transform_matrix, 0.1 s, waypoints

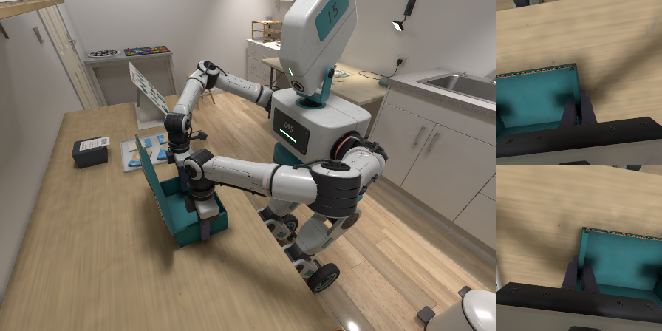R 520 -106 825, 9 0 -100, 0 100 0, 9. L 516 124 820, 9 0 -100, -1 100 0, 9. Base. Camera 579 553 1404, -35 -71 -61, -89 45 0
right matrix: -0.996 0.000 0.094 0.520 0.000 1.000 0.000 -0.106 -0.094 0.000 -0.996 0.825; gripper: 0.009
left matrix: -0.996 -0.008 0.090 0.516 -0.008 1.000 0.003 0.124 -0.090 0.003 -0.996 0.820; gripper: 0.009
base: 0.000 0.000 0.000

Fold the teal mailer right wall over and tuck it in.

right matrix: -0.996 0.013 0.088 0.520 0.013 1.000 -0.001 -0.106 -0.088 0.000 -0.996 0.811; gripper: 0.006
left matrix: -0.996 -0.008 0.087 0.515 -0.008 1.000 0.000 0.122 -0.087 -0.001 -0.996 0.820; gripper: 0.006
